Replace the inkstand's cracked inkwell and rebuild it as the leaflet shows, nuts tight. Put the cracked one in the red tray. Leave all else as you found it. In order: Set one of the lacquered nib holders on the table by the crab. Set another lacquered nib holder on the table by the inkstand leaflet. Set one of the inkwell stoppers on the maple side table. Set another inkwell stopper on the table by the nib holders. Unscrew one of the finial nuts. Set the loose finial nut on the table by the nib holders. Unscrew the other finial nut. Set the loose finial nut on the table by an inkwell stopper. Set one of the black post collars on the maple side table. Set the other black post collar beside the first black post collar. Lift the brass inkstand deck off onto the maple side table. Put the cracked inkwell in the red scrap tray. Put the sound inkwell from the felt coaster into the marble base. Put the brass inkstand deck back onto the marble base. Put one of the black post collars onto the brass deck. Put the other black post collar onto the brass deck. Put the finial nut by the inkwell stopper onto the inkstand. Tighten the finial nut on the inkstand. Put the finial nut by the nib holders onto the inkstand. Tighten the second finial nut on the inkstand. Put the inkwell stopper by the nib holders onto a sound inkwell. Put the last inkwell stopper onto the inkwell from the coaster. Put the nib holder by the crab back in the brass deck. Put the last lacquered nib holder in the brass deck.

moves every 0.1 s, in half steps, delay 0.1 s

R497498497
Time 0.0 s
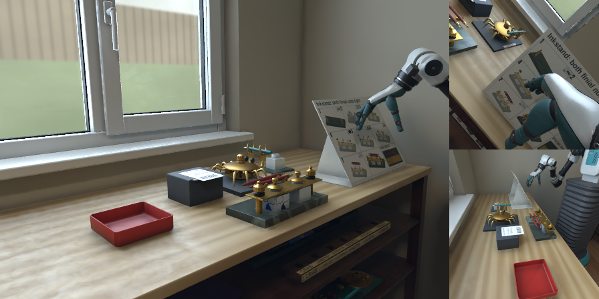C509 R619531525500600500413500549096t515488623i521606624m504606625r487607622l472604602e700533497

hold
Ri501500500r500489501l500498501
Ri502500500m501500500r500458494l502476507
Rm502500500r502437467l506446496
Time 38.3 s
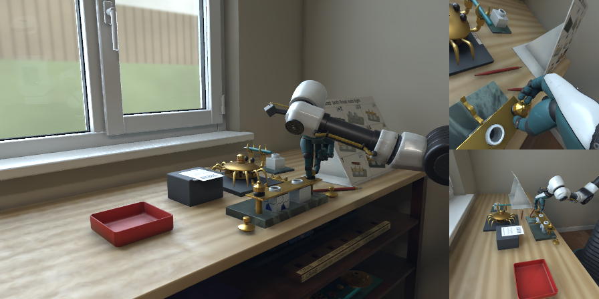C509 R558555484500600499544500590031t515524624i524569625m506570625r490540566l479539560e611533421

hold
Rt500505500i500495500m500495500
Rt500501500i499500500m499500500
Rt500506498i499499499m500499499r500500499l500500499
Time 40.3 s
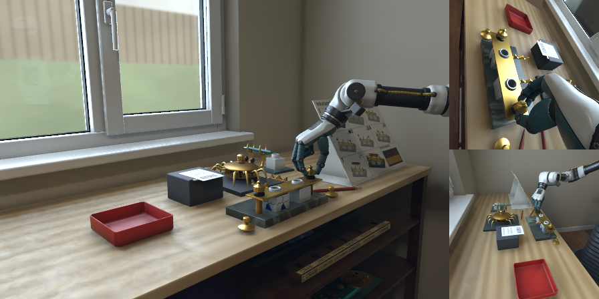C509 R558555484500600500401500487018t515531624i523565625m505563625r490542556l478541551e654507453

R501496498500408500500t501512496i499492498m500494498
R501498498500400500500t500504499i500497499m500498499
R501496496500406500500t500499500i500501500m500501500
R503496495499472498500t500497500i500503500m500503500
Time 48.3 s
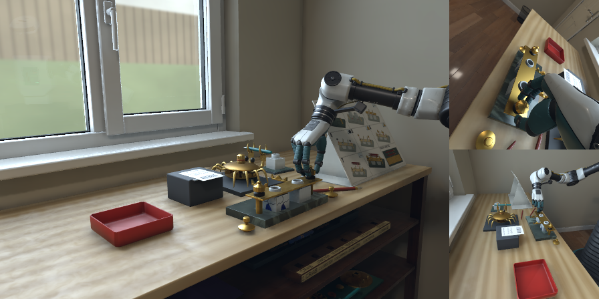C509 R558555484501600500415501447028t514525624i525569625m506569625r490542557l478541551e638510452

R497494495501590502500m501502500r500499504l501498504
R495494495501584502500m501500500r500500503l501499504
R497496495501582502500m500499500r500500502l501500504
R499496496501584502500r500500502
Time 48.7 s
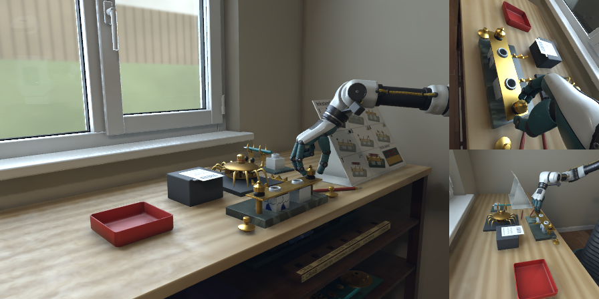C509 R558555484501600500400501504031t515524624i524570625m507571625r490540562l479539557e654506453

R499496496501590502500r500500502
R499496496501598502500r500500502l500500501
R497498497501606502500r500500502
R497498497500612500500t500503500i500495500m500496500
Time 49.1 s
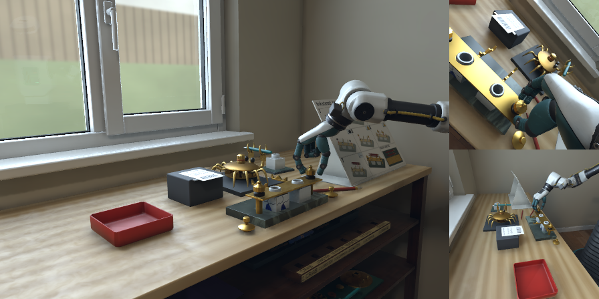C509 R558555484500600500422500562031t515524624i524570625m507570625r490540565l479539560e655517446

R499498496499616498500
R499498496499614498500t500503500i500495500m500495500
R499498496501614498500t500503500i500496500m500496500
R499498496501600498500
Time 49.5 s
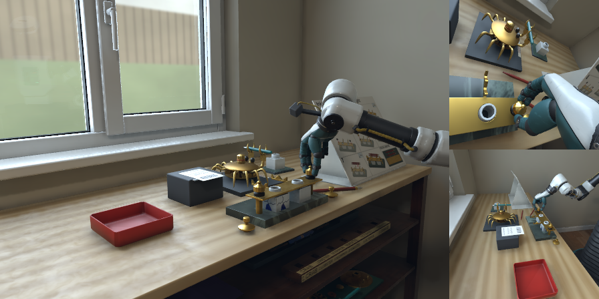C509 R558555484499600499489500599023t515527624i524565626m507565625r490540566l479539560e633534428

R498496494501526498500t501506499i500497499m500498499l500500499
R499496498499448498500t502513497i499494498m499495498r500500497l500500497
R504496499499398498500t502519494i498490496m499492496l501500497
R504496499500386500500i498491497r500500497
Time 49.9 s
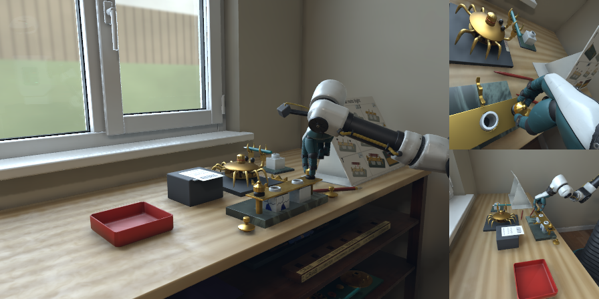C509 R558555484500600500494500600019t516528624i524563625m506562624r490540564l478539558e625535424

R501496498500384500500t501520494i498489497m500493498r500500497l501501498
R501496498500384500500t500519494l501500498
R501496496500390500500t499519494m500493498r500500497l500500498
R501496496498396501500r500500497l500500498
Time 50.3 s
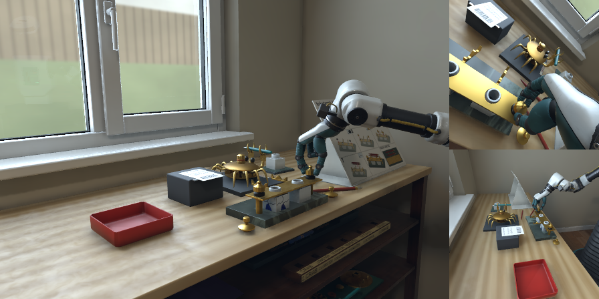C509 R558555484500600501425500566018t516530624i523564626m506561625r490540561l479540555e649524440

R501496498498404501500
R501496498498412501500m500491496r500501498l500501498
R501496498498416501500
R501498498498418501500t500517495l500501498
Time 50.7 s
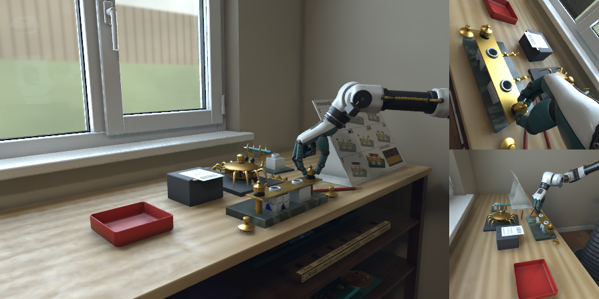C509 R558555484500600500400500509017t515530624i523563626m506562625r490540558l479540553e656507452

R504498499500414500500r499501499
R504498499500408500500
R504498499499402498500t500509497i499494498m500495498
R503498497499396498500t500499500i500499500m500499500r501499501l500500501
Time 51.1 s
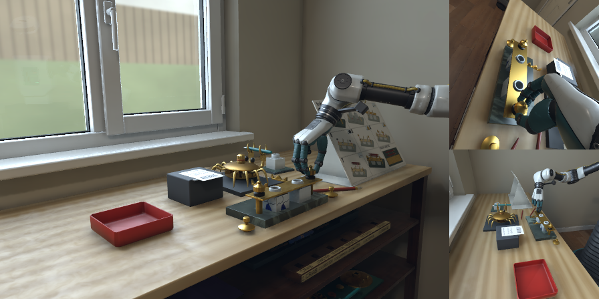C509 R558555484500600501412500452017t514531624i523564626m506563625r490541557l478541551e645509453

R503496495498436501500t500497500i500502500m500502500
R503496497498512501500t500495500i500503500m500503500
R506496498499572498500t500495500i500506500m500506500r500500502l500500501
R505494497500594500500i500505499m501506500r499500503l500500503
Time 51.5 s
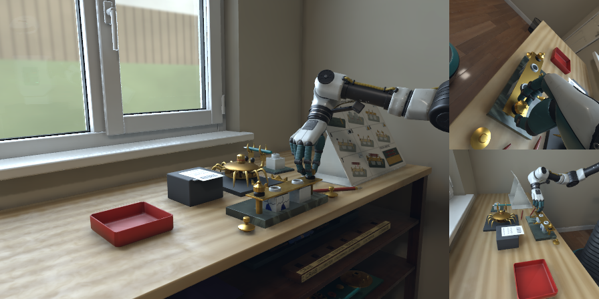C509 R558555485500600500425500434025t514527624i524567626m505566625r491540558l478541552e632510451

R500494494501594502500m501504500r500499503l501498505
R497494495501588502500i500500499m501502500r499501504l500499503
R495496495499584502500i500499500m500499500r500500504l500500502
R497496497499582502500r500501503l500500502
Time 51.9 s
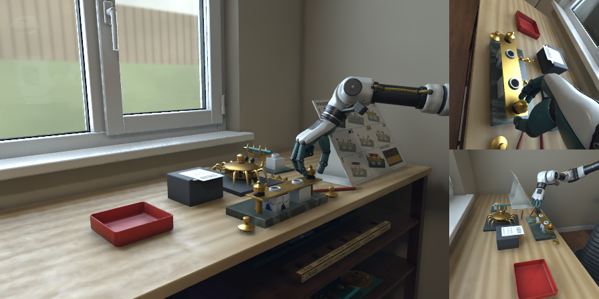C509 R558555484501600500401501489032t514524624i524571625m506571625r490540562l478540556e652507453

R499496496501584502500r500500502
R499496496501588502500r500500502
R499498496500596500500l501500501
R499498498500606500500
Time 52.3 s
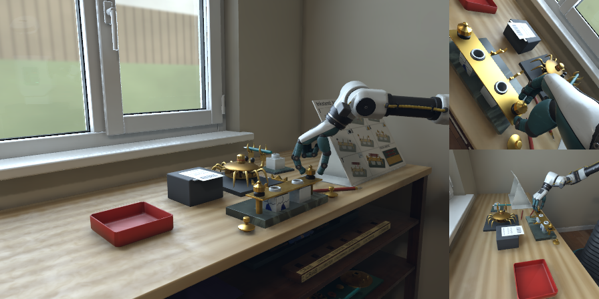C509 R558555484500600500411500546032t514523624i524570625m506570625r490540566l478540558e657511449

R499496496500612500500t501503500i500497500m500496500l500499501
R499498496499614498500t501504500i500496500m500495500
R499498496499616498500i500496500m500495500
R499498496499614498500t500503500i500496500m500496500
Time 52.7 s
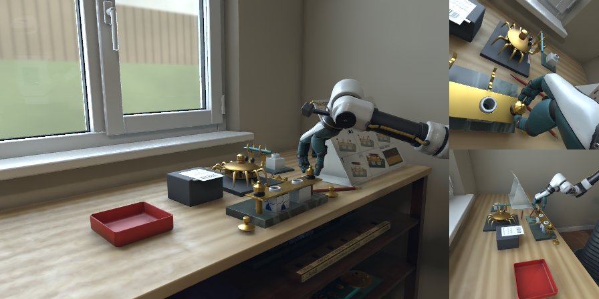C509 R558554484499600499476500597024t515527624i524566625m506565625r490540566l478539560e634533429

R499498496501606498500t500500501i500496500m500497500
R499498496501536496500t500502500i499500500m500499500
R499498496499454496500t501511497i499497499m500497498r500500498l501501498
R504498499499400498500t502518494i499494497m500493496r500500497
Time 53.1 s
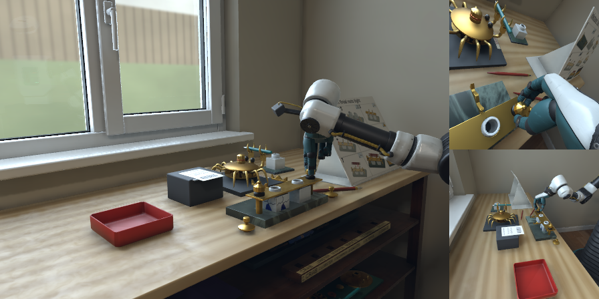C509 R558555484500600500513500599022t515527624i523564625m506563625r490540566l478539559e620535422

R504496499500386500500i499493498r500500497l501501497
R501494498500384500500t501517495i499492498m500493498r500500497
R499494496500386500500t500517495r500500497l500500498
R499494496498388501500t499518495i499489497m499492498r500500497l500500498
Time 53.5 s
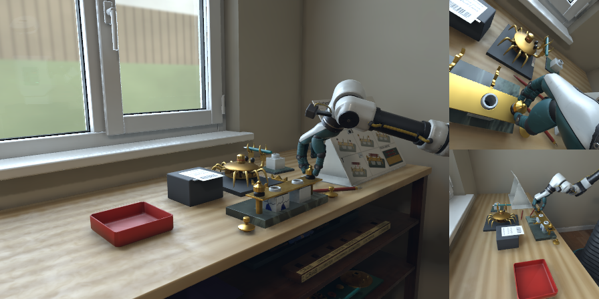C509 R558555484501600501441500581018t517530623i523565625m506561624r490540562l479540556e643529434

R499496496498392501500m499491497r500500497l500500498
R499496496498402501500
R501496496498410501500i498488496r500501497l500501498
R501496496498418501500
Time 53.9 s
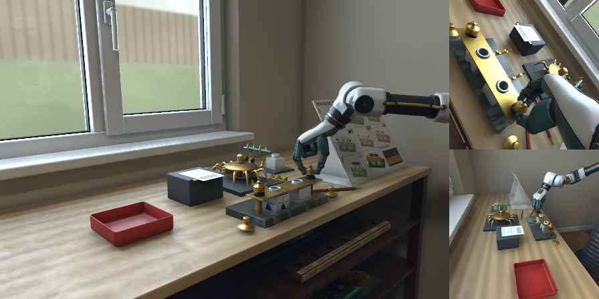C509 R558555484501600501403501523017t514531624i524565625m505561625r490540559l479540554e656510450

R501496496498420501500
R503496497498416501500r499501499l500501498
R503496497498412501500
R503496497498406501500t501510497i499493498m500494498r500501500l500500499
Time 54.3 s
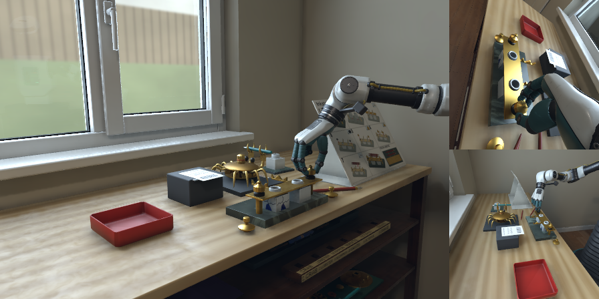C509 R558555484500600501405501468017t514531624i524565625m505562625r490541557l478542551e650507453

R503496495499400498500t500501500i500498500m500499500r501500500l500499501
R502496493498408499500t500498500i500501500m500502500r501499501
R502496493498444499500t500496500i500503500m500503500
Rt500496500i500504500m500504500
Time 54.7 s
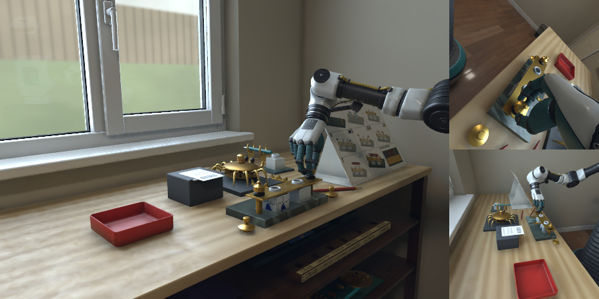C509 R557555484500600500441500419021t514529624i524566625m505564625r491541557l478541552e627510450

Rt500497500i500502500
hold
hold
Ri500499500
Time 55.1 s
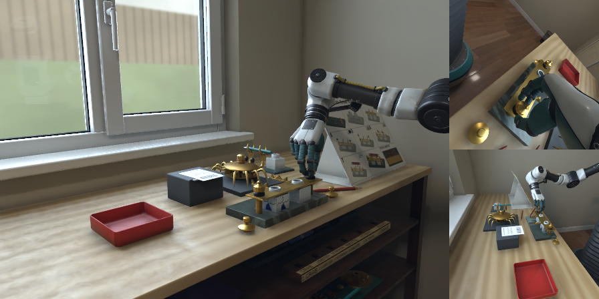C509 R558555484500600500444500417027t514526624i524569625m505567625r491541558l478541552e624510450

R499496496t501499500i499500500m500502500r499499502l501499502
Ri500501500m501502500r499500504l501498503
R501494496t501499500m501502500r500500503l501499505
R501496496r500500502
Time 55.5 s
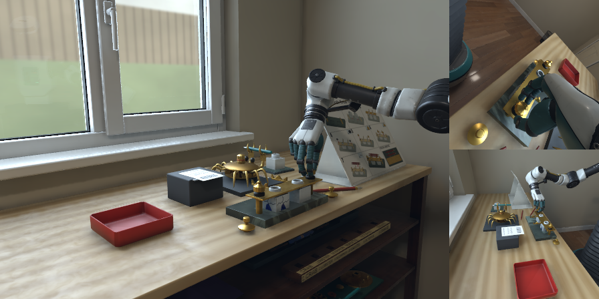C509 R558555484500600500444500417029t514525624i523569625m506569625r490540561l479539555e624510450

Rr500500502l500500503
hold
R501496498500502500500r500500502l500500502
R502496499500532500500r500500502
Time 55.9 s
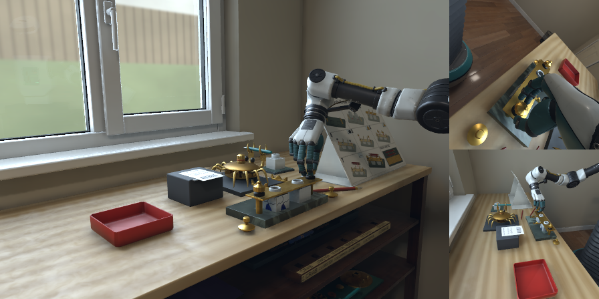C509 R557555484500600500444500417030t515525624i524569625m506570625r490540563l479539558e624510450

R504494501502570499500r500500502
R506494500502594501500r500500502
R505494497501598502500
R500494494499592502500
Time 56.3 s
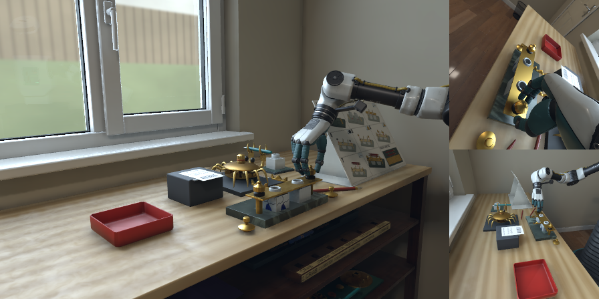C509 R558555485501600501413501451030t515525624i524569625m506570625r490540566l479539559e639510452

R497496495499588502500
R497496495501582502500
R499496496501582502500
R499496496501586502500
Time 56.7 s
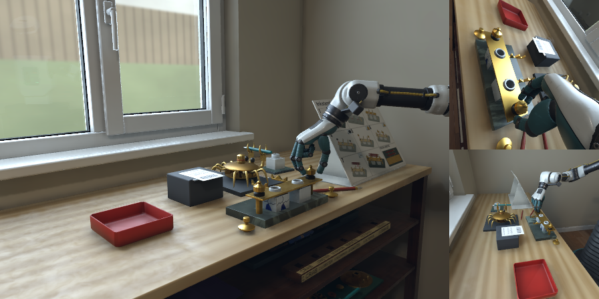C509 R558554484501600500400501508030t515525624i524570625m506570625r490540566l479539559e655506453

R499498496501592502500
R499498496500600500500
R499498498500610500500
R499496498502614499500t500504501i500496500m500495500
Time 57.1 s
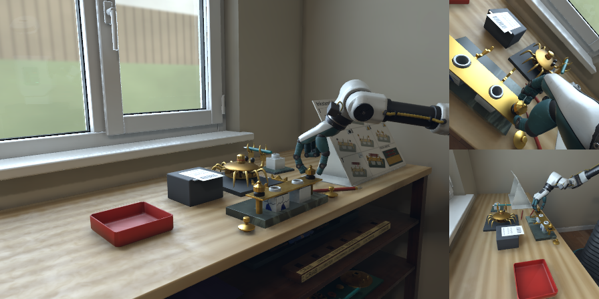C509 R558554484499600499426500567030t515525624i524570625m506570625r490540566l479539559e654518445

R499498498501614498500
R499498496499614498500t500504500i500495500m500495500
R499500496499616498500t500501500i499500500m500499500
R498498494499582496500t501508498i499498500m500498499r500500499l500500499
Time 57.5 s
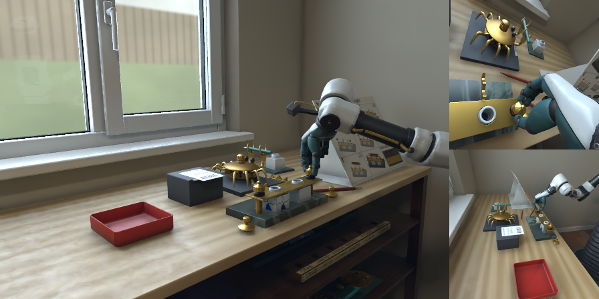C509 R558554484498600500494500600023t514527625i524565625m506564625r490540566l479539559e631534427

R499498496499502496500t502516495i499495498m500494497r500500497l500500497
R501498498499428498500t503522493i499491497m500491496l501500497
R504496499500390500500r500500497
R502494499500384500500t502521493i499491497r500500497l501501498
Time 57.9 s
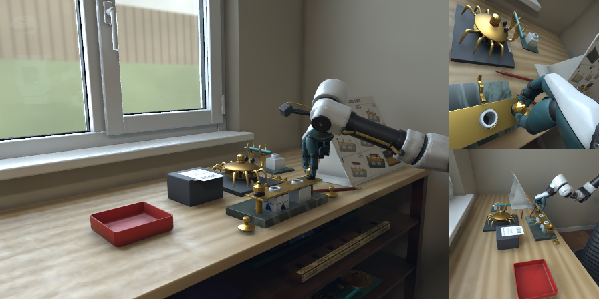C509 R558555484500600500488500599018t515530624i523564625m506562624r490540563l479539557e626535425

R499494498500384500500r500500497l500500498
R499496496500386500500r500500497l500500498
R499496496500390500500r500500497l500500498
R499496496498396501500
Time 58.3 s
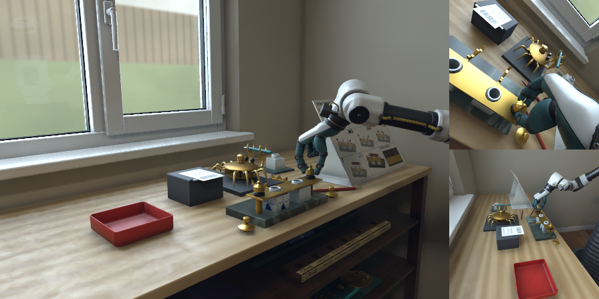C509 R558555484501600501422500562017t515531624i523565625m506562624r491540560l479540554e650523441

R499496496498406501500t501518494r500501498l500501498
R501494496499414502500
R501496496498418501500
R501496496498418501500m500491497r499501499l500501499
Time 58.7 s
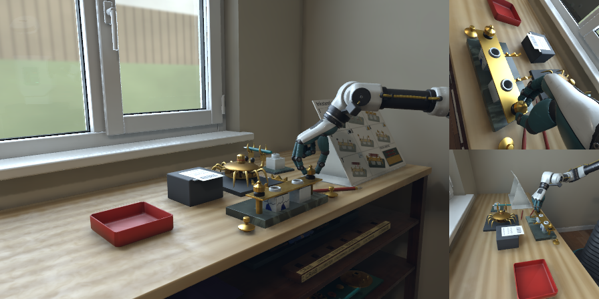C509 R558554484500600501400500504017t514531624i523565625m506563624r491541557l479541552e656507452

R501496496498412501500
R501496496498408501500t502515495i499491497m500492497
R501496496500400500500t501506498i500496499m500497499
R503496495500402500500t500499500i500501500m500501500r501499501l500499501
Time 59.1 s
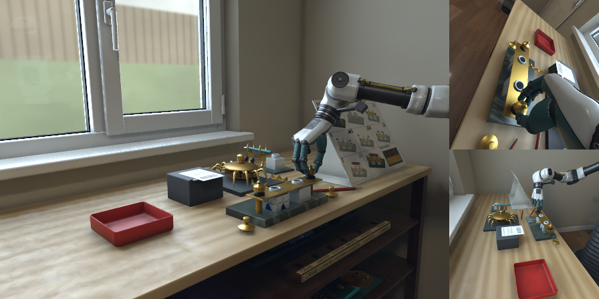C509 R558554484500600500415500447018t514531624i524565625m506563625r490541557l478541551e643509453

R503496495500458500500t500497500i500503500m500503500
R505496497499536498500t500497500i500504500m500504500
R508496498501586498500i500502500
R505494497500598500500
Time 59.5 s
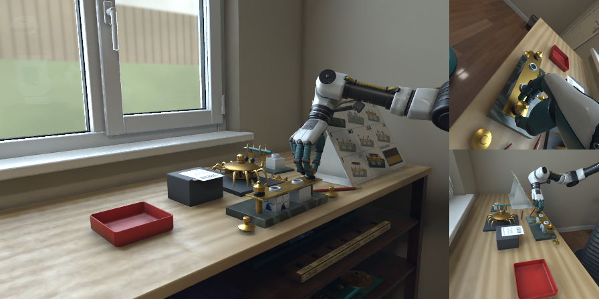C509 R558555484501600500417501444026t514527624i524569625m506568625r491540558l478540552e640510452

R499494496501594502500i500499500
R497494497501588502500
R497494497501584502500
R497496497501582502500
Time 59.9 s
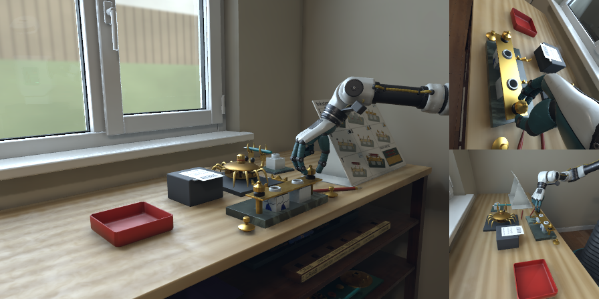C509 R558554484501600500400501495026t514527624i524568625m506568625r491540558l478540552e653506453

R499496496501584502500
R499496496501592502500t500499500
R499496496502600499500t501498500i500501500m500501500r499500503l501499503
R498498499502606499500t501497500r499499504l501499504
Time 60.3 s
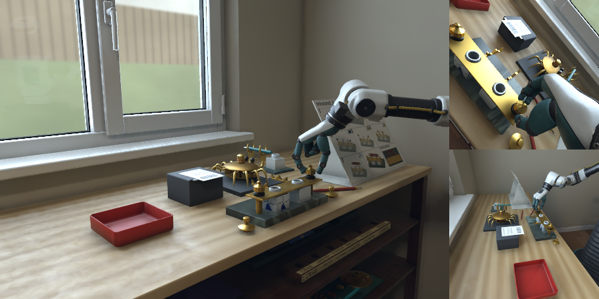C509 R558554484500600499415500553026t514527624i524568625m506568625r491540558l478540552e656513448

R498498499502612499500t501503501i500497501m500496501r499500508l501499507
R499498496500614500500t501503501m500496501r500500506
R498498494499614498500t501504500i500496500m500495500l500500503
R499498496499614498500t501501500i500499500m500499500
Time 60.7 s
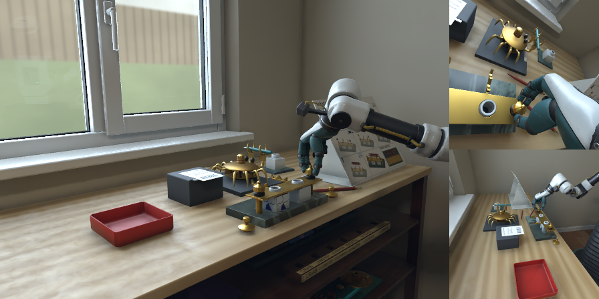C509 R558554484499600500475500597023t515527625i524566626m506565626r490540566l479539560e638532431

R499496496501582498500t501508498i499497499m500497498r500500499l500500499
R499496496501502498500t502515496i499493498m500494497r500500497l500500497
R501498498499428498500t502521493i499490497m500491496l501500497
R504496499499392498500t503520494r500500497
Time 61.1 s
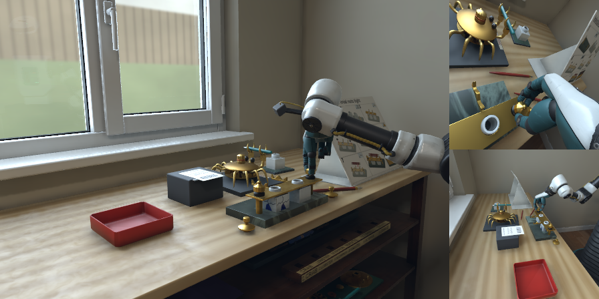C509 R558554484500600500506500600019t515529624i524564625m506563624r490540564l479539558e621535423

R502496499500384500500i498491497r500500497l501501497
R499496498500384500500i498490497r500500497
R499496496500386500500t499520493r500500497l500500498
R501496496500390500500r500501497l500500498
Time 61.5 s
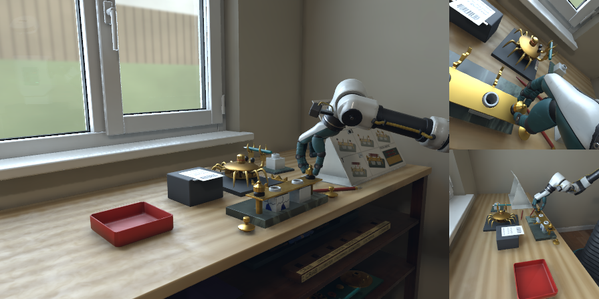C509 R558554484501600500435500576017t517530624i524564625m506562624r490540560l479540555e645528436

R501496496498398501500
R501496496498406501500
R501496498499412502500t500518494m500491497r500501498l500501498
R501496498499418502500
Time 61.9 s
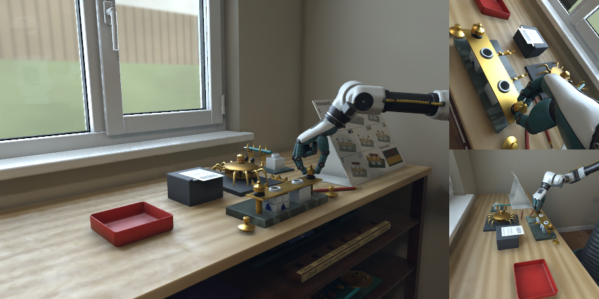C509 R558554484501600501402501518017t515531624i524564625m506563624r490541558l479540553e656509451

R501496498498418501500
R501496498499412498500r499501499l500501499
R501496498500406500500t500515495i498491497m499492497
R501496498500400500500t500506498i499496499m500496499r500501500
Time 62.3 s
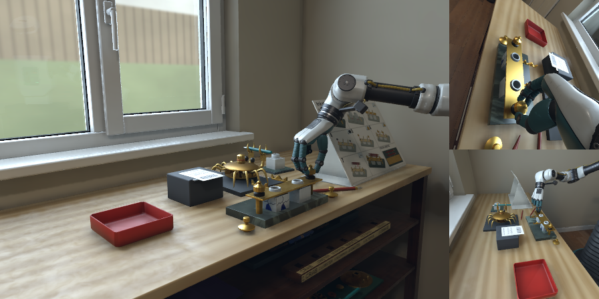C509 R558554484501600501408501462017t515531624i524564625m507563625r490542556l478541551e648507453

R503496495498402501500t500499500i500501500m500501500r501499501l500499501
R503496495498458499500t500497500i500502500m501503500
R503496495499536498500t500495500i500504500m500504500
R506496498502586499500
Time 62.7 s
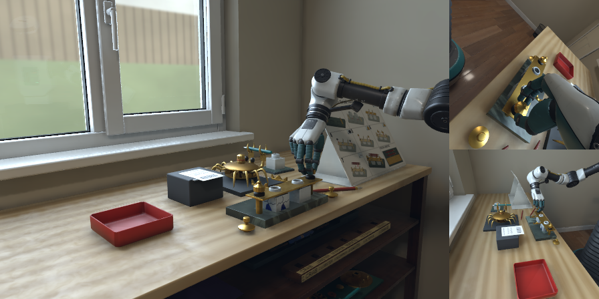C509 R558554484500600500432500426023t516528624i524566625m507566625r491541557l478541552e628510451

R503494497501598502500t500498500m500502500
R499494496501594502500
R497494495499588502500
R496496493501584502500
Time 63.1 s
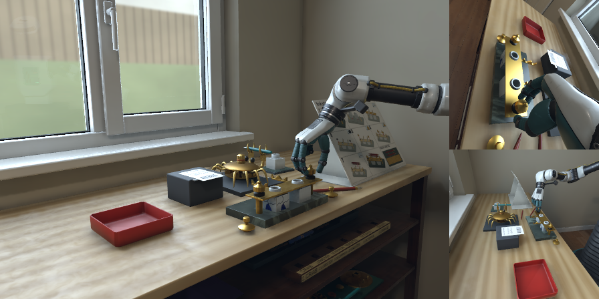C509 R558554484501600500402501480028t515526624i524570626m507569625r491541557l478541552e649507453

R497496495501582502500t500499500r500499502l501500502
R498496494501586502500m500501500r499499504l500500502
R499496496501592502500l501499505
R499498498500600500500t500499501r499500506l500499503
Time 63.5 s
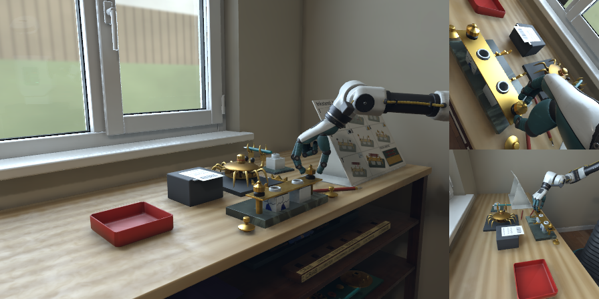C509 R558554484500600500407500538029t515525624i524569625m507569625r490540560l478541554e657509450

R498498499500606500500
R499496498500612500500t500504500i500495500m500495500r500500504l500499504
R499498496501614498500t500505500
R499498496501616498500t500505500i500494500m500495500
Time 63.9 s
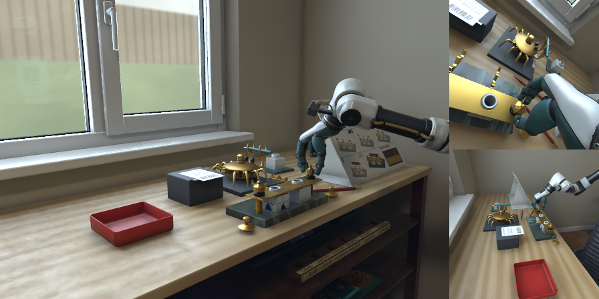C509 R558554484499600499457500590025t515526624i524567626m507567625r490540566l478539558e644528436

R498498494499614498500t500501500i500499500m499500500
R498498494499598498500t501508498i499497499m500498499r500500499l501501499
R499496496499558498500t502516495i498493497m500494497r500500497l501500497
Rt503520494i498491497m500492497l501500497
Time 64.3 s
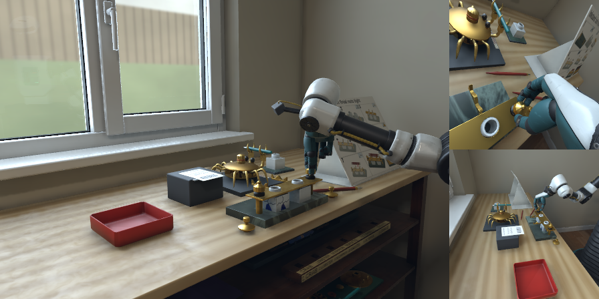C509 R558554484499600500526500597020t514529624i524564625m506564624r490540565l479539559e619534422

R501496498t503513496i499493498m500496498r500500497l501500497
Rt503514496r500500497l501501497
R501496498499498498500t503517494i499491497m499495498r500500497
R502496499500466500500t502512497i499494498m499497499r500500497l500500498
